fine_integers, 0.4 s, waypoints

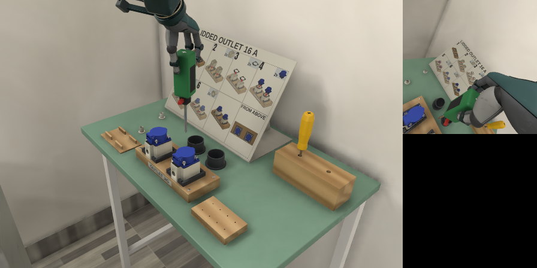R 353 -487 297, -1 0 -100, 50 -87 0, 36, tips 16 21 125, 23 71 126, 6 73 125. Base. Camera -371 -174 608, 75 -38 -54, -44 -90 1
35288,-48688,29658,30338,8128,-96,3612,1569,2096,12453,2327,7082,12551,596,7334,12536,0,0,0

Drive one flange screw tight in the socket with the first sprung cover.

38666,-45446,29858,30054,9222,-82,2120,1923,6061,10935,2113,4990,11937,546,5319,11816,2,-2,1
